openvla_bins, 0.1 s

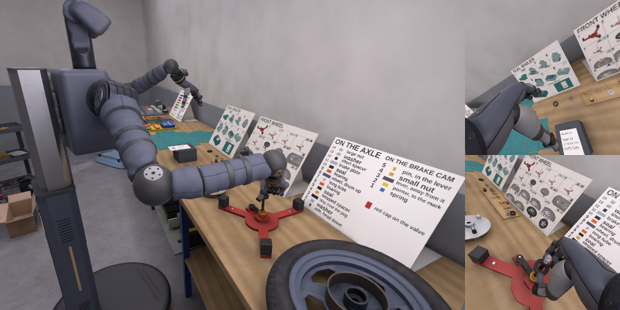R 109 145 861, -26 82 50, 57 -29 77, 17, tips 17 24 107, 17 68 108, 6 44 68, -10 42 60, -21 40 54. L -219 -272 1358, -2 94 34, -75 21 -63, 96, tips 15 12 123, 21 -106 124, 4 -106 125, -13 -107 122, -28 -104 102. Base. Camera 523, 2 -94 -34

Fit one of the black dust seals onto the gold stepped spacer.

128 136 131 128 128 128 38 128 128 128 128 128 128 128 128 128 128 128 128 128 128 128 128 128 128 128 128 128 255 128 128 128 128 128 128 128 128 128 128 128 128 128 128 128 128 128 128
